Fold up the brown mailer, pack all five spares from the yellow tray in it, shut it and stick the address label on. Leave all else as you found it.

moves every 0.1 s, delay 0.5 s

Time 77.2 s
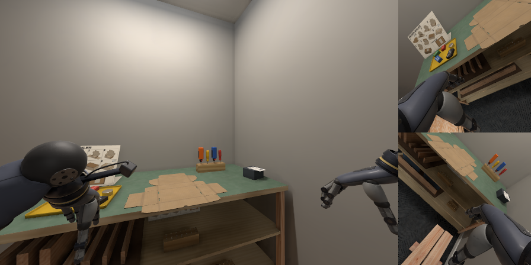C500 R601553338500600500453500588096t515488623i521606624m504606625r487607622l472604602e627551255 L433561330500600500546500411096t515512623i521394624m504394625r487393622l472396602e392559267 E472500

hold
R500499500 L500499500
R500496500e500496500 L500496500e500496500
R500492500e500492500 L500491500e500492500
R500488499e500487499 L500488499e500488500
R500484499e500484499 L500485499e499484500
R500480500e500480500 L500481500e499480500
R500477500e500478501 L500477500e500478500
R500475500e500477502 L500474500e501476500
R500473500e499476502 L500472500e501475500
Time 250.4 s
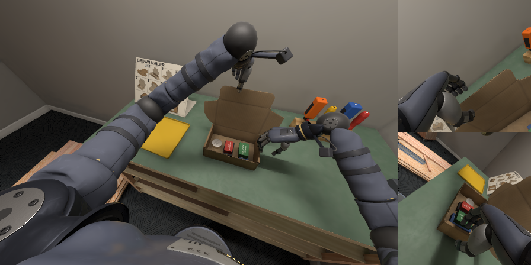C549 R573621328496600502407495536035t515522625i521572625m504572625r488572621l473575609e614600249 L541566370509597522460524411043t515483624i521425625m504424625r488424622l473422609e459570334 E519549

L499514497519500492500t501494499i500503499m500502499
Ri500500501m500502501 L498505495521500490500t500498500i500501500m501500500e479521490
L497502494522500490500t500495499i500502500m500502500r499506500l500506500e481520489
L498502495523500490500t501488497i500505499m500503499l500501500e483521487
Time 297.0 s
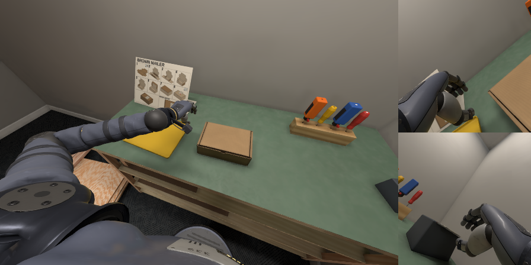C549 R701629261547532582516405528029t515525624i521569625m504569625r488570622l473572609e601621213 L490606367523588541457547423040t515480624i521426625m504426625r487425622l472423609e390581306 E519549

hold
hold
hold
R500501501t500503500i500497500m500496500r500496500l500496500 Lt500496500i500503500m500503500r500504500l500504500
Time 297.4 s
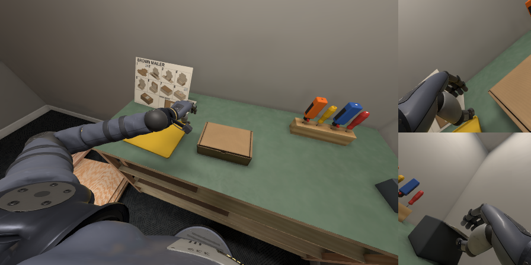C549 R702630268547531583515405527029t515525624i521569625m504569625r488570622l473572609e603620218 L490606367523588541457547423040t515480624i521426625m504426625r487425622l472423609e390582306 E519549

R500502502i500496500m500495500r500495500l500495500 Li500504500m500504500r500505500
Rt500503500i500496500m500495500r500495500l500495500 Lt500496500i500504500m500504500r500505500l500505500
Rt500503500i500496500m500495500r500495500l500495500 Lt500496500i500504500m500504500r500505500l500505500
Ri500496500m500495500r500495500l500495500 Lt500496500i500504500m500504500r500505500l500505500
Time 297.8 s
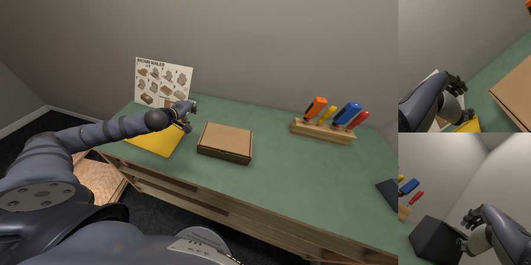C549 R702630268547531582515405527029t515525624i521569625m504569625r488570622l473572609e603620218 L490606367523588541457547423040t515480624i521426625m504426625r487425622l472423609e390582306 E519549

Rt500503500i500496500m500495500r500495500l500495500 Lt500496500i500504500m500504500r500505500l500505500
Rt500503500i500496500m500495500r500495500l500495500 Lt500496500i500504500m500504500r500505500l500505500
R500499499t500503500i500496500m500495500r500495500l500495500 Lt500496500i500504500m500504500r500505500l500506500
R499496493t500503500i500496500m500495500r500495500l500494500 Lt500496500i500504500m500504500r500505500l500506500
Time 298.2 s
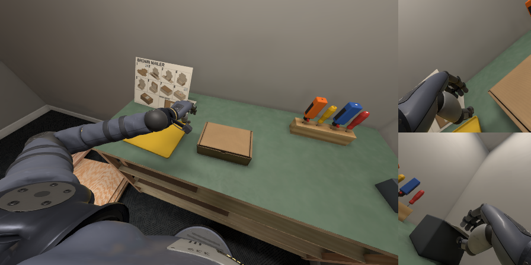C549 R702631269547531582515405527022t515528624i521565625m504564625r488564622l473567609e603620218 L490606367523588541457547423031t515476624i521430625m504430625r487431622l472428609e390581306 E519549

R499492488t500504500i500495500m500495499r500494500l500494500 Lt500496500i500504500m500504500r500505500l500506500
R499483488498500502500i500495500m500495499 Lt500496500i500504500m500504500r500505500l500506500
R498472492496499503500t500504500i500495500m500497500e491505482 Lt500496500i500504500m500504500r500506500l500506500
R492463501495494506500t500504500i500496500e496501476 Lt500496500i500504500m500504500r500506500l501506500
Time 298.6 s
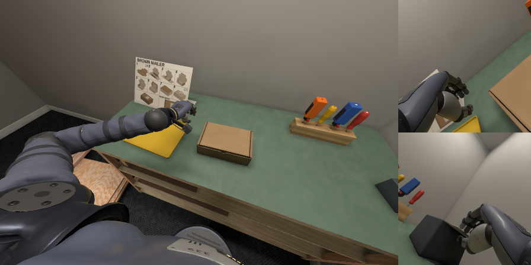C549 R702630269547531582515405527012t515531624i521560625m504557626r488558622l473560609e603620218 L490606367523588541457547423022t515472624i521435625m504435625r487437622l472435609e390581306 E519549

R485459509494488509500t500504500i500497500 Lt500495500i500504500m500504500
R477462516494483510500t500504500 Lt500495500i500504500m500504500
R469468520495480511500t500504500 Lt500495500i500505500m500504500
R463475521494481510500t500504500 Lt500495500i500505500m500504500
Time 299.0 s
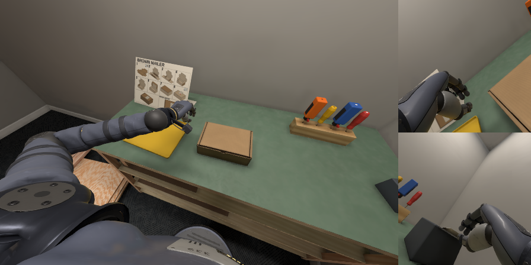C549 R701625264547534582517406529002t515535624i521554625m504551625r488552622l473554610e601621215 L490606367523588541457547423012t515467624i521440625m504440625r487444622l472442609e390582306 E519549

R458481519491484508500t500504499i500496499m500499500 Lt500498499i500501500m499500500
R453486514485489505500t501512495i499492497m500497498e497492467 Lt500491497i500505498m500502499
R451490508479493501500t502517493i499489496m500495498 Lt501483493i499509496m500504498
R449493504476495498500t503520491i499488494m500495497 Lt502479491i499512495m501506497
